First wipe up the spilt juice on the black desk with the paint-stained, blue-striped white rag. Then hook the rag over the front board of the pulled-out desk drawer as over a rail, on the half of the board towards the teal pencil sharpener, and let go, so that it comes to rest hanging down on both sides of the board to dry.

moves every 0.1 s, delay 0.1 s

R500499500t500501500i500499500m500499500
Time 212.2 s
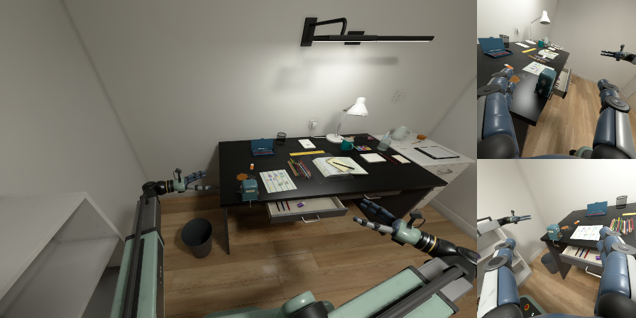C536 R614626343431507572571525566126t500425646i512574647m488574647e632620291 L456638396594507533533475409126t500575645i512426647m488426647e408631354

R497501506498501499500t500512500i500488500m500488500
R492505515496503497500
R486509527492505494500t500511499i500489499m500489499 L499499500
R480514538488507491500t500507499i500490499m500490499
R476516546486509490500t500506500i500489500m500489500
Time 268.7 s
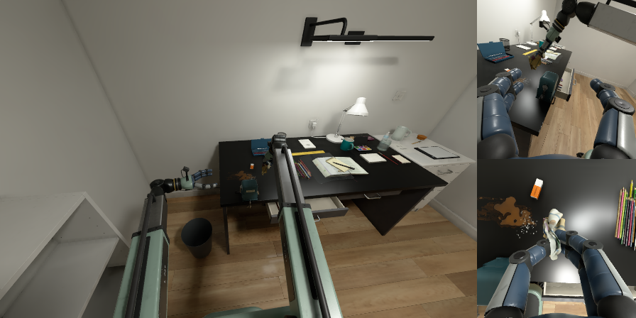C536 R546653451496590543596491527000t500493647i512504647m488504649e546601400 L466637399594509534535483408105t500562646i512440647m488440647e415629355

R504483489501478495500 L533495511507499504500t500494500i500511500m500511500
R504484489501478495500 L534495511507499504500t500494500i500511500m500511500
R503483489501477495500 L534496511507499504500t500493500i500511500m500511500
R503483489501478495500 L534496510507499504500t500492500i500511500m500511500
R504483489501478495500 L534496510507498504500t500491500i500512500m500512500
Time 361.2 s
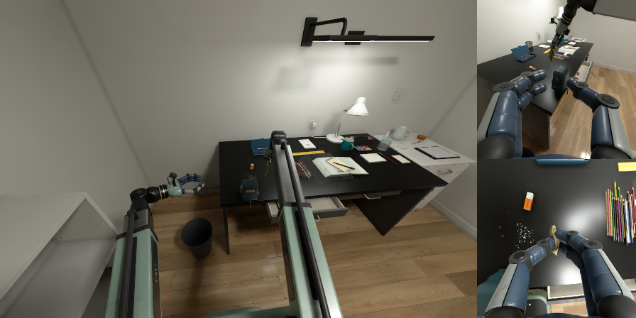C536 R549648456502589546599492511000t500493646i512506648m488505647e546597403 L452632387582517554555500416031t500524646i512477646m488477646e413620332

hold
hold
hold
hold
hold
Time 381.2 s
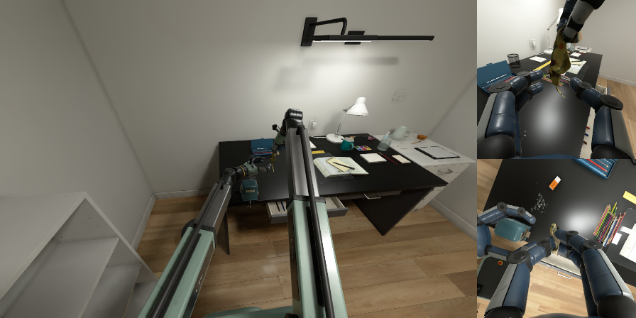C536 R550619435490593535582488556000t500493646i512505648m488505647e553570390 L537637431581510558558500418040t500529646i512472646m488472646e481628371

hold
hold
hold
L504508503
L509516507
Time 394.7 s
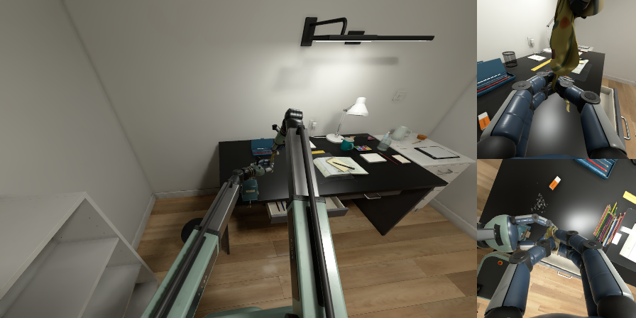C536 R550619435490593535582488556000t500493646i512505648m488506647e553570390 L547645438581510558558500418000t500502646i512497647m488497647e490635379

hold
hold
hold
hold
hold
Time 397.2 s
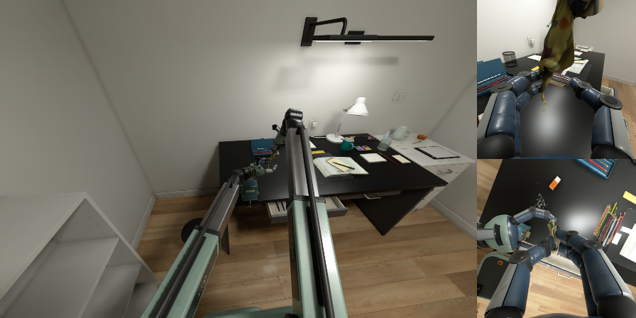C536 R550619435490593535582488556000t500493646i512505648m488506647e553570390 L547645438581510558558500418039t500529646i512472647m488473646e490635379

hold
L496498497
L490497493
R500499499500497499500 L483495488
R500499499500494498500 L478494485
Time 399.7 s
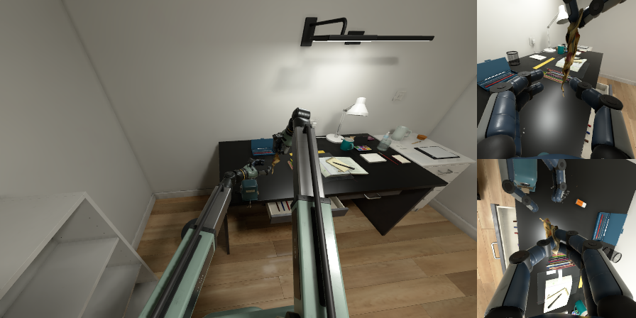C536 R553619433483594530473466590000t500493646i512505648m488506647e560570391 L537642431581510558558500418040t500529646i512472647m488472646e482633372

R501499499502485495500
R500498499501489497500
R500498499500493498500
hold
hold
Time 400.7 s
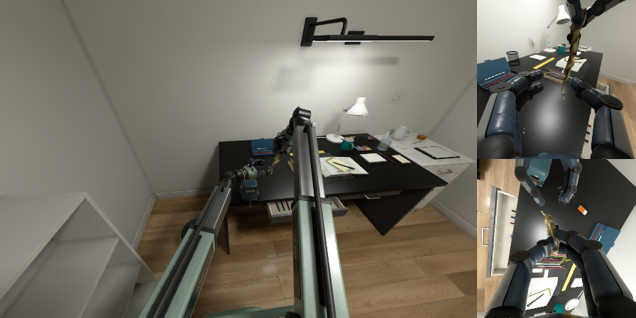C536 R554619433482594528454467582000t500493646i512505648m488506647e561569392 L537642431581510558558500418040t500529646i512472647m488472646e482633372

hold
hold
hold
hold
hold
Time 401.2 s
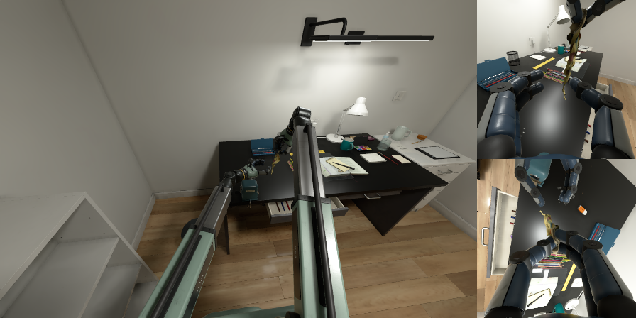C536 R554619433482594528454467582000t500493646i512505648m488506647e561569392 L537642431581510558558500418040t500529646i512472647m488472646e482633372

hold
hold
hold
hold
hold
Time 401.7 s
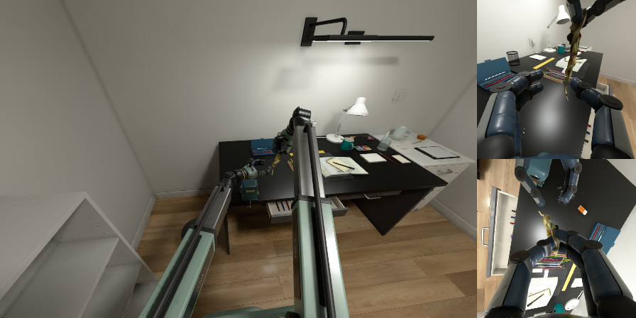C536 R554619433482594528454467582000t500493646i512505648m488506647e561569392 L537642431581510558558500418040t500529646i512472647m488472646e482633372

hold
hold
hold
hold
hold
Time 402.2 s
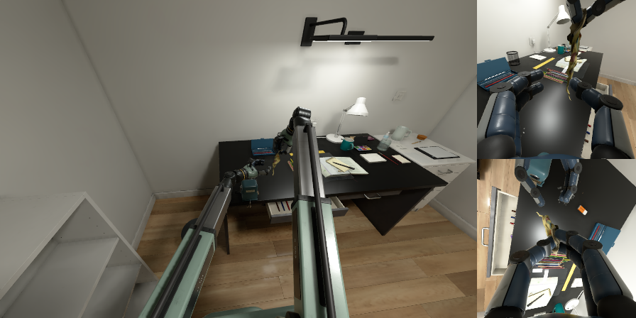C536 R554619433482594528454467582000t500493646i512505648m488506647e561569392 L537642431581510558558500418040t500529646i512472647m488472646e482633372

hold
hold
hold
hold
hold
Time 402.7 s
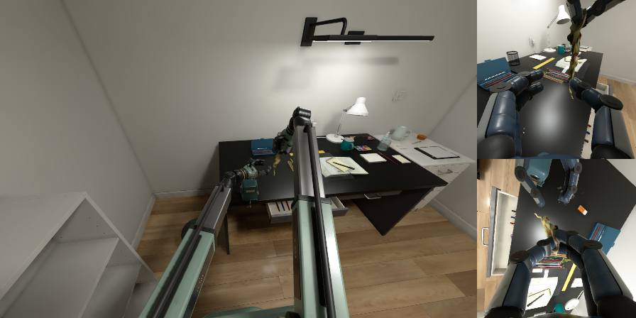C536 R554619433482594528454467582000t500493646i512505648m488506647e561569392 L537642431581510558558500418040t500529646i512472647m488472646e482633372

hold
hold
hold
hold
hold
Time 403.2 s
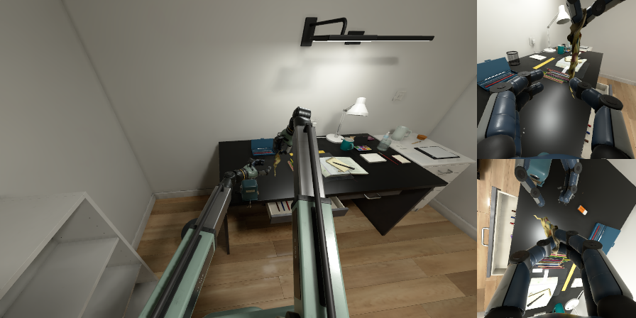C536 R554619433482594528454467582000t500493646i512505648m488506647e561569392 L537642431581510558558500418040t500529646i512472647m488472646e482633372

hold
hold
hold
hold
hold
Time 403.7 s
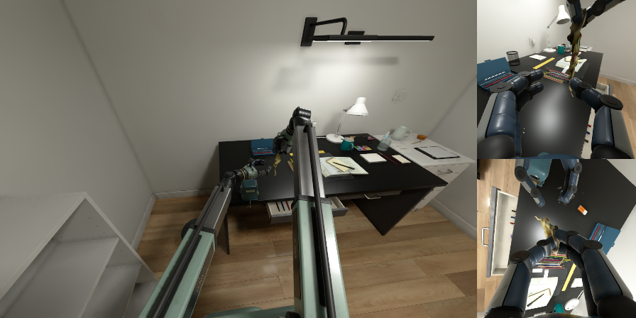C536 R554619433482594528454467582000t500493646i512505648m488506647e561569392 L537642431581510558558500418040t500529646i512472647m488472646e482633372

hold
hold
hold
hold
hold
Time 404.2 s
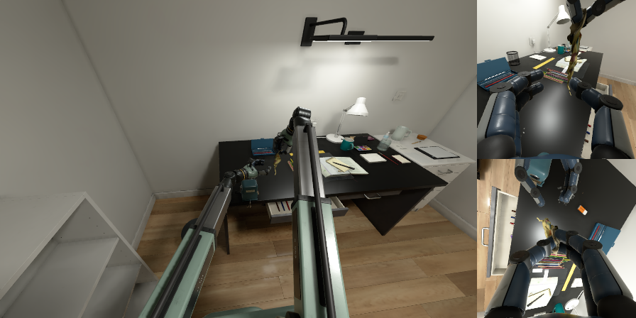C536 R554619433482594528454467582000t500493646i512505648m488506647e561569392 L537642431581510558558500418040t500529646i512472647m488472646e482633372

hold
hold
hold
hold
hold
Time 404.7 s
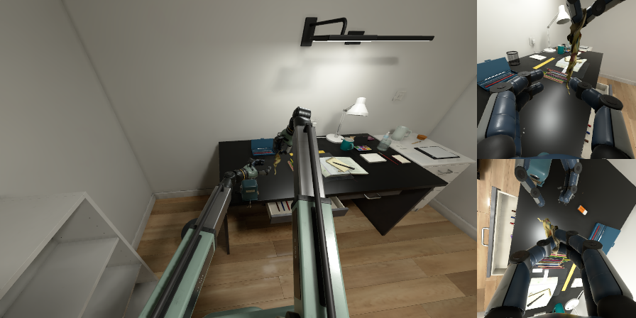C536 R554619433482594528454467582000t500493646i512505648m488506647e561569392 L537642431581510558558500418040t500529646i512472647m488472646e482633372

hold
hold
hold
hold
L504494492
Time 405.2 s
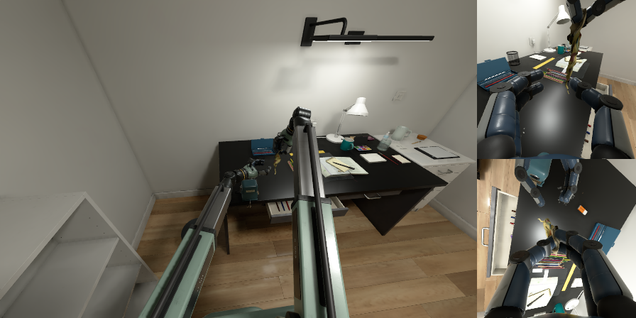C536 R554619433482594528454467582000t500493646i512505648m488506647e561569392 L537642431581510558558500418040t500529646i512472647m488472646e482633372

L509490485
L515488484
L518490489
L518494499
L517498505
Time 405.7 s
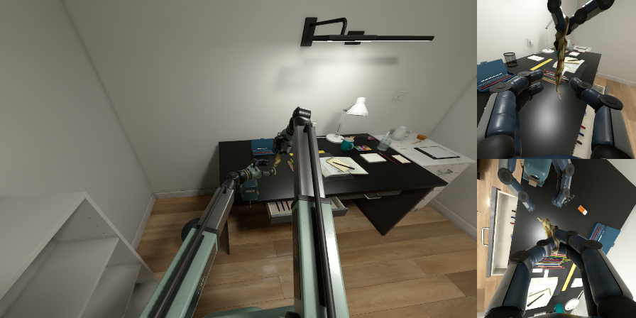C536 R554619433482594528454467582000t500493646i512505648m488506647e561569393 L542639427581510558558500419040t500529646i512472647m488472646e485630368

L511499506
hold
hold
hold
hold
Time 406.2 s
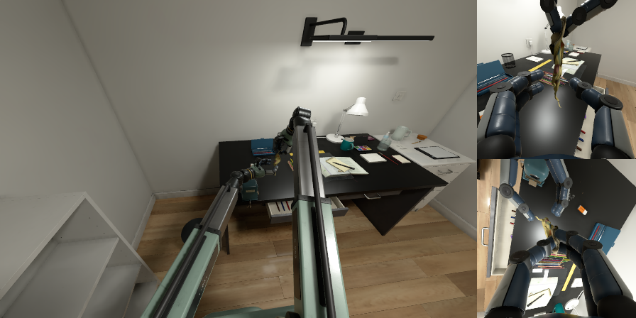C536 R554619433482594528454467582000t500493646i512505648m488506647e561569392 L545639428581510558558500418040t500529646i512472647m488472646e489630369

hold
hold
hold
hold
hold
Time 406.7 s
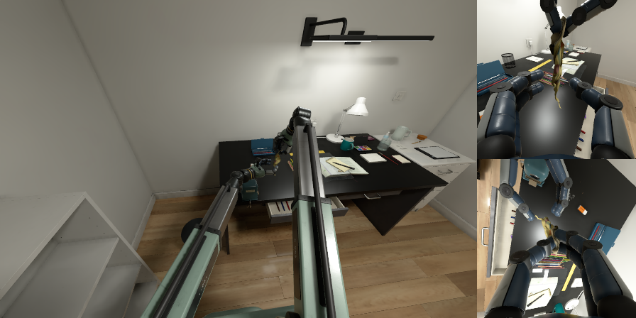C536 R554619433482594528454467582000t500493646i512505648m488506647e561569392 L545639428581510558558500418040t500529646i512472647m488472646e489630369

hold
hold
hold
hold
hold
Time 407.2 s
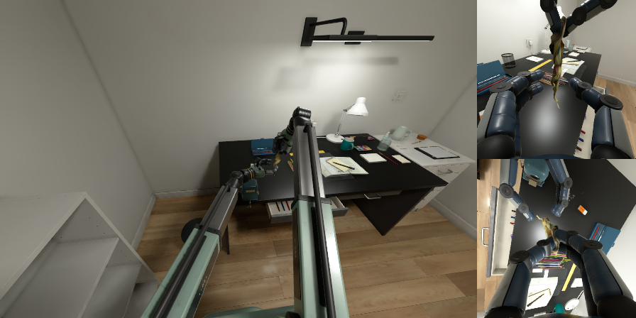C536 R554619433482594528454467582000t500493646i512505648m488506647e561569392 L545639428581510558558500418040t500529646i512472647m488472646e489630369

hold
hold
hold
hold
hold
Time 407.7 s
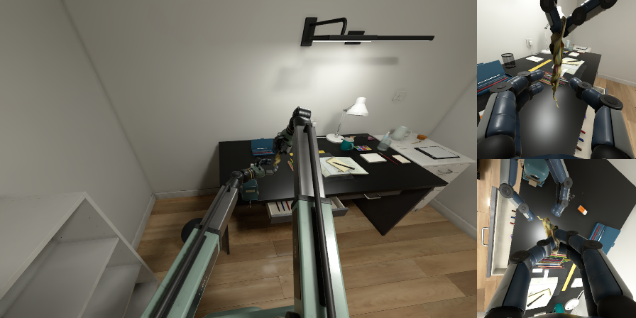C536 R554619433482594528454467582000t500493646i512505648m488506647e561569392 L545639428581510558558500418040t500529646i512472647m488472646e489630369

hold
hold
hold
hold
hold
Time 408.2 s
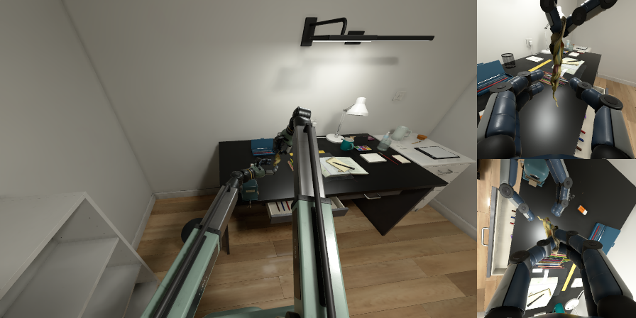C536 R554619433482594528454467582000t500493646i512505648m488506647e561569392 L545639428581510558558500418040t500529646i512472647m488472646e489630369

hold
hold
hold
hold
hold
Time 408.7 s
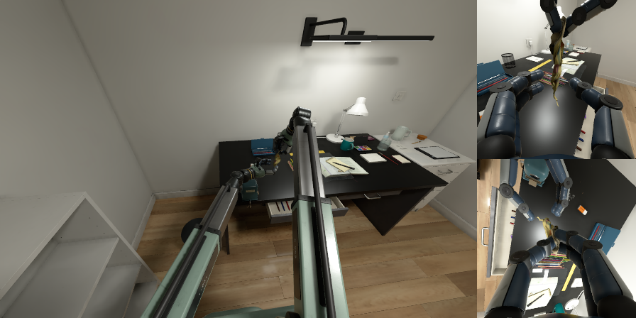C536 R554619433482594528454467582000t500493646i512505648m488506647e561569392 L545639428581510558558500418040t500529646i512472647m488472646e489630369

hold
hold
hold
hold
hold
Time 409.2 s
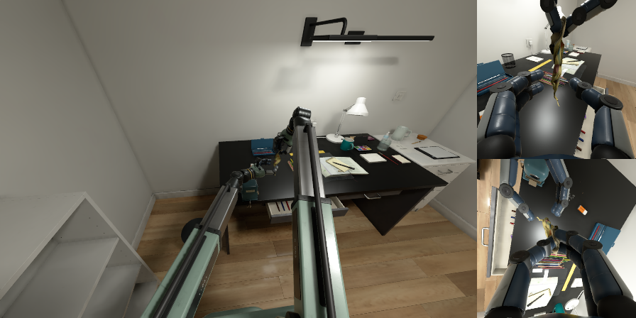C536 R554619433482594528454467582000t500493646i512505648m488506647e561569392 L545639428581510558558500418040t500529646i512472647m488472646e489630369

hold
hold
hold
hold
hold
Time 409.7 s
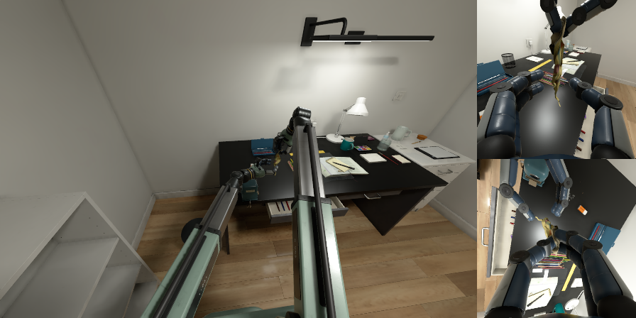C536 R554619433482594528454467582000t500493646i512505648m488506647e561569392 L545639428581510558558500418040t500529646i512472647m488472646e489630369

hold
hold
hold
hold
hold
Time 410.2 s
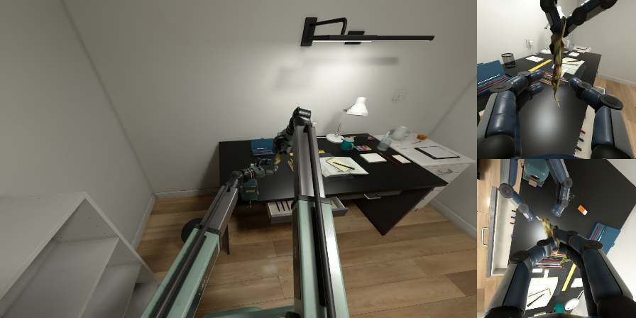C536 R554619433482594528454467582000t500493646i512505648m488506647e561569392 L545639428581510558558500418040t500529646i512472647m488472646e489630369

hold
L505500504
L509501508t500495500i500505500m500505500
L509501507
Lt500495500i500505500
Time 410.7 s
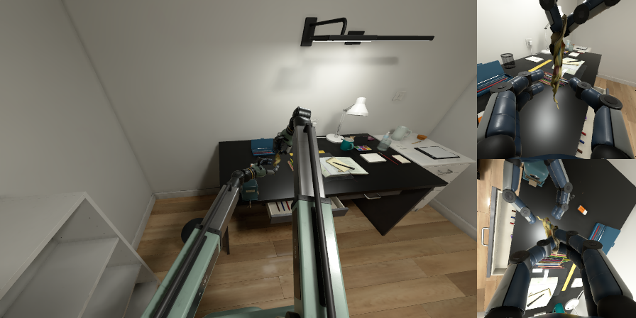C536 R554619433482594528454467582000t500493646i512505648m488506647e561569393 L547639430581510558558500418036t500527646i512474647m488474646e490630370

Lt500495500i500505500m500505500
Lt500495500i500505500m500505500
Lt500495500i500505500
Lt500495500i500505500m500505500
Lt500495500i500505500m500505500
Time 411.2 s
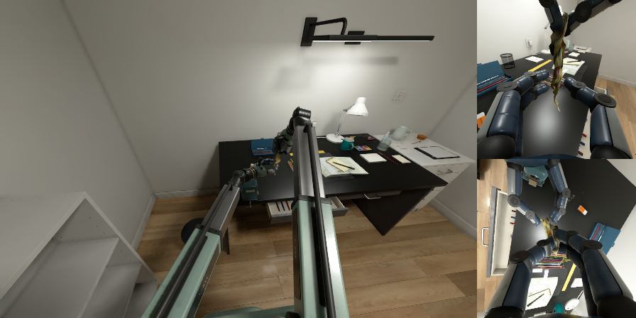C536 R554619433482594528454467582000t500493646i512505648m488506647e561569392 L548640430581510558558500418022t500520646i512481647m488481646e491630371

Lt500495500i500505500
Lt500495500i500505500m500505500
Lt500495500i500505500m500505500
Lt500495500i500505500m500505500
Lt500495500i500505500m500505500
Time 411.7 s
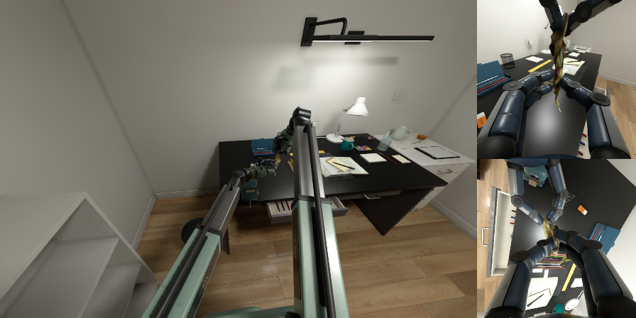C536 R554619433482594528454467582000t500493646i512505648m488506647e561569392 L548640430581510558558500418007t500512646i512488647m488488647e491630371

Lt500495500i500505500m500505500
Lt500495500i500505500m500505500
Lt500495500i500506500m500505500
Lt500495500i500506500m500505500
Lt500494499i500507499m500506499
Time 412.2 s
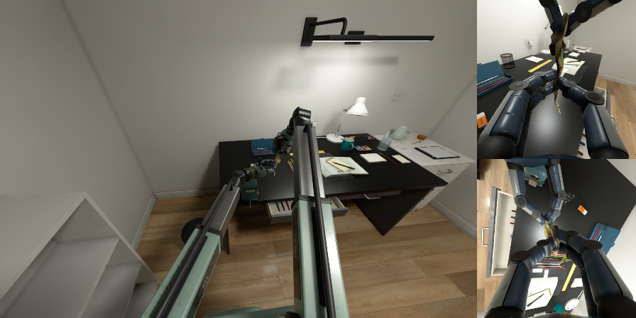C536 R554619433482594528454467582000t500493646i512505648m488506647e561569392 L548640430581510558558500418000t500507646i512494648m488493647e491630371

Lt500497498i500504498m500504499
Lt500493497i500507497m500505498
Lt500489495i500509496m500508497
Lt500487494i500511495m500509496
Lt500487494
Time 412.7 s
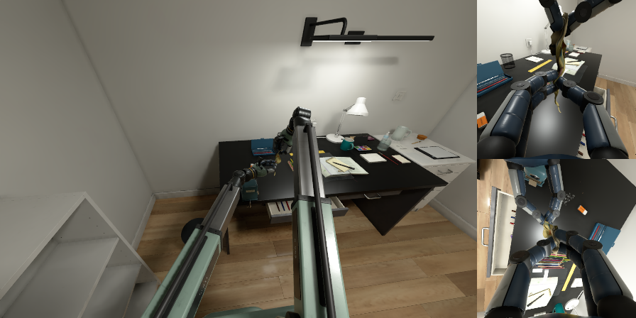C536 R554619433482594528454467582000t500493646i512505648m488506647e561569392 L548640430581510558558500418000t500507647i512494648m488494648e491630371

hold
hold
hold
hold
hold
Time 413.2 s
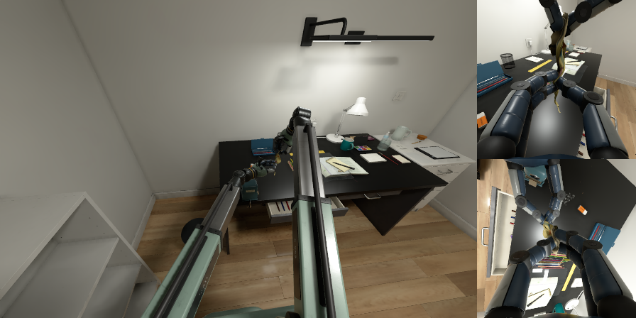C536 R554619433482594528454467582000t500493646i512505648m488506647e561569392 L548640430581510558558500418000t500507647i512494648m488495647e491630371

hold
hold
hold
hold
hold
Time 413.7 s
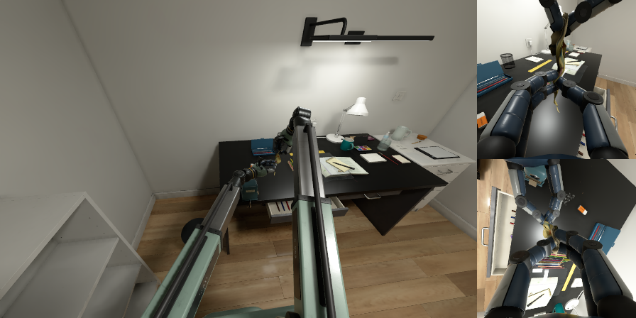C536 R554619433482594528454467582000t500493646i512505648m488506647e561569392 L548640430581510558558500418000t500507647i512494648m488495647e491630371

hold
hold
hold
hold
hold
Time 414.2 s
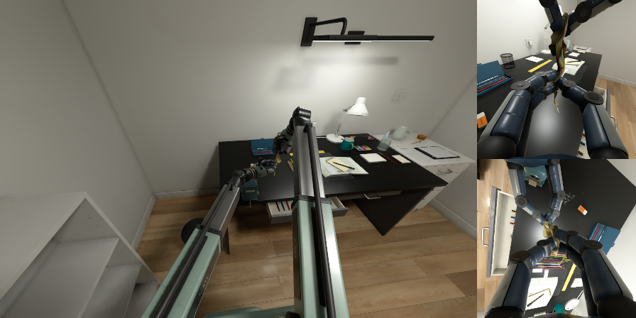C536 R554619433482594528454467582000t500493646i512505648m488506647e561569392 L548640430581510558558500418000t500507647i512494648m488495647e491630371

hold
hold
hold
hold
hold
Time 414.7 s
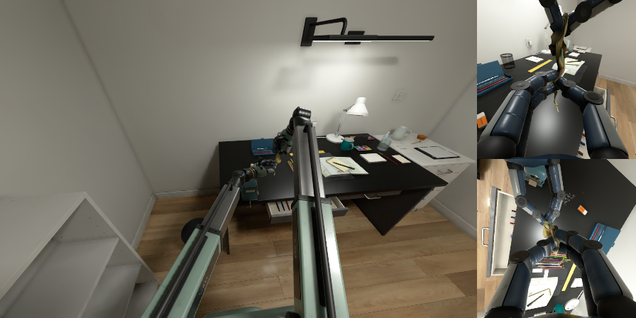C536 R554619433482594528454467582000t500493646i512505648m488506647e561569392 L548640430581510558558500418000t500507647i512495648m488495647e491630371

hold
hold
hold
hold
hold
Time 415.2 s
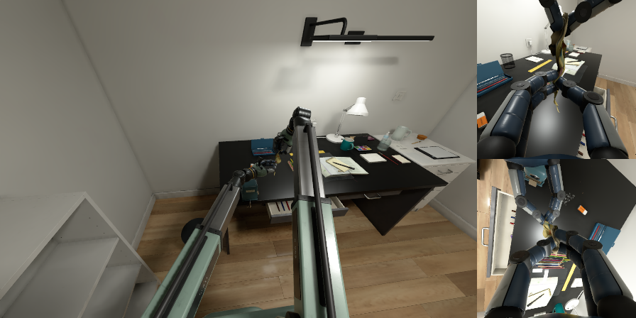C536 R554619433482594528454467582000t500493646i512505648m488506647e561569392 L548640430581510558558500418000t500507647i512495648m488495647e491630371

hold
hold
hold
hold
hold
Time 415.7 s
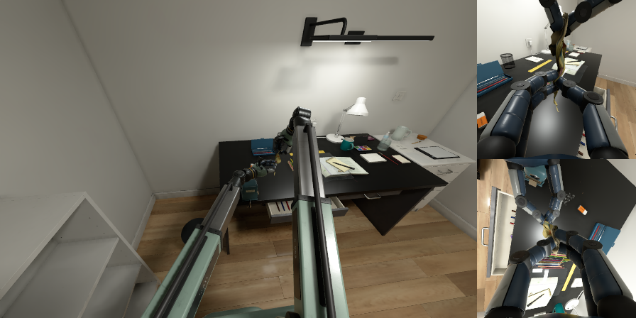C536 R554619433482594528454467582000t500493646i512505648m488506647e561569392 L548640430581510558558500418000t500507647i512495648m488495647e491630371

hold
hold
hold
hold
hold
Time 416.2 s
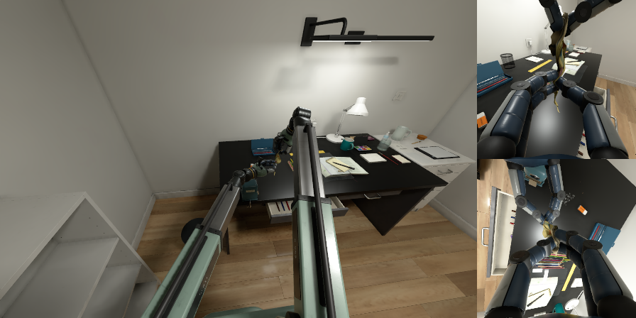C536 R554619433482594528454467582000t500493646i512505648m488506647e561569392 L548640430581510558558500418000t500507647i512495648m488494647e491630371

hold
hold
hold
hold
hold
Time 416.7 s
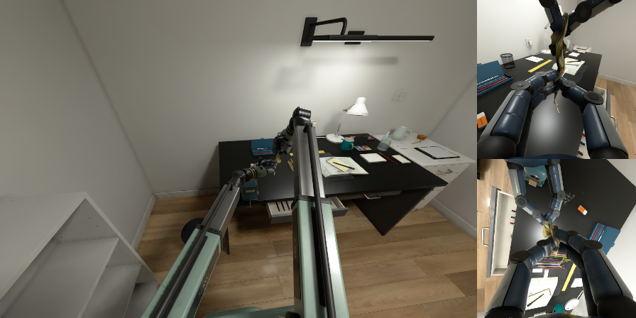C536 R554619433482594528454467582000t500493646i512505648m488506647e561569392 L548640430581510558558500418000t500507647i512495648m488495647e491630371

hold
hold
hold
hold
hold
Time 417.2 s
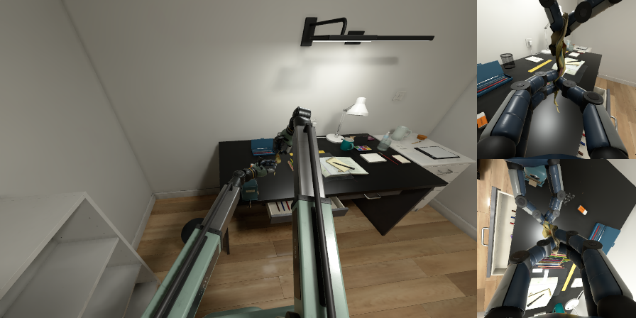C536 R554619433482594528454467582000t500493646i512505648m488506647e561569392 L548640430581510558558500418000t500507647i512495648m488495647e491630371

hold
hold
hold
hold
hold
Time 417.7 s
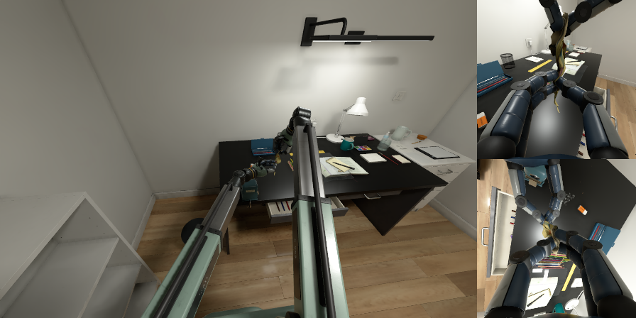C536 R554619433482594528454467582000t500493646i512505648m488506647e561569392 L548640430581510558558500418000t500507647i512495648m488495647e491630371

hold
R501502500500500502500 L495499496499500502500
R502505500500499503500 L489499492497500504500
R504508499499499505500 L484497488496500507500
R505509499499499506500 L482494485494500508500
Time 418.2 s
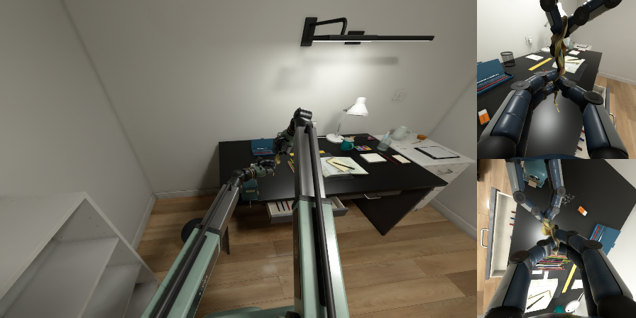C536 R555620433480594528454466582000t500493646i512505648m488506647e562570393 L546640429581514557558500419000t500507647i512495648m488495647e490629370

R506511499498499507500 L483490484494500509500
R507512500498499508500 L484485485493500509500
R506512500498498508500 L487482487494500509500
R506511500498498508500 L490478489494500509500
R506511499498499507500 L494476492494500509500
